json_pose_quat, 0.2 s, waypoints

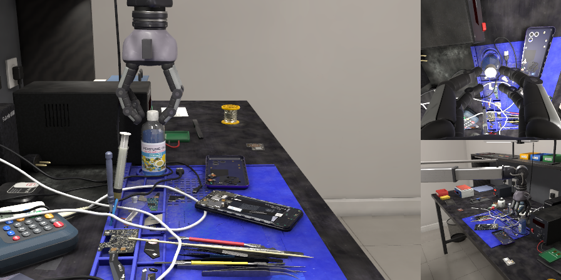R 626 784 902, 0 1 -100, -8 -100 -1, 29, tips 19 -23 146, 18 22 147, -18 22 147, -18 -23 147. Camera -198 742 1087, 96 -7 -27, -7 -100 1
{"arm": {"position": [0.626, 0.784, 0.902], "rotation": [0.003, -0.999, 0.039, 0.000], "gripper": 0.029, "thumb": [0.019, -0.023, 0.146], "index": [0.018, 0.022, 0.147], "middle": [-0.018, 0.022, 0.147], "ring": [-0.018, -0.023, 0.147]}}

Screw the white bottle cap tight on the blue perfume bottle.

{"arm": {"position": [0.625, 0.778, 0.902], "rotation": [0.003, -0.986, -0.165, 0.001], "thumb": [0.019, -0.023, 0.147], "ring": [-0.018, -0.023, 0.146]}}
